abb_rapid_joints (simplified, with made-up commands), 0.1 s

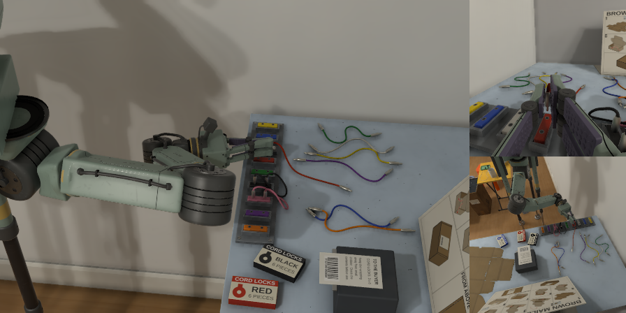R joints 26 94 -121 135 -12 -108 -64, 715 192 69, 100 5 0, 5 -100 0, 7. Torso joints 601. Base. Camera 525 -973 1015, 8 76 -64, 99 -10 0
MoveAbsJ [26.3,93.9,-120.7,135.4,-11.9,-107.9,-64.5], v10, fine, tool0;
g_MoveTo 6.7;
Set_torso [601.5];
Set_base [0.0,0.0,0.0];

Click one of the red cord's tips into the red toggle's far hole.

g_MoveTo 0.0;
Set_base [0.1,0.0,0.0];
